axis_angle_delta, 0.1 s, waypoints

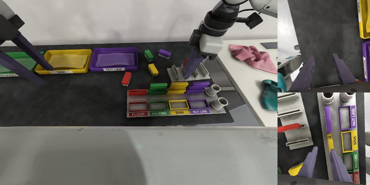R 424 -207 150, 0 0 -100, -97 23 0, 34. L 347 311 222, 0 0 -100, 100 1 0, 50. Base. Head 0 60. Camera 137 0 464, 50 0 -87, 0 -100 0

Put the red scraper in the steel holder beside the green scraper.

right position: 1.3 -0.8 0.1; rotation: 0.00 0.00 -1.00 7.5
left position: 0.0 0.1 0.0; rotation: 0.19 0.20 0.96 0.5
base: 0.0 0.0 0.1
head: -0.5 -0.2
